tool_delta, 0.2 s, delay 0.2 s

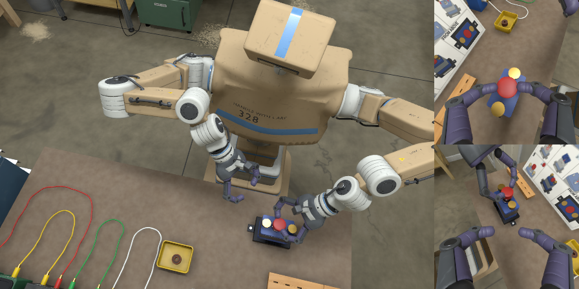R 101 798 251, 49 76 -43, -66 0 -75, 38, tips 0 -27 130, 0 27 131. L 187 851 170, -61 78 -16, -25 0 97, 30, tips 0 24 130, 0 -22 131. Base. Camera 1853, 1 89 45, 100 -1 0

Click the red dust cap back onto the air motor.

R500500500500500500501t500500500i500500500 L490500512500500500485t500491495i500514493 B500500500
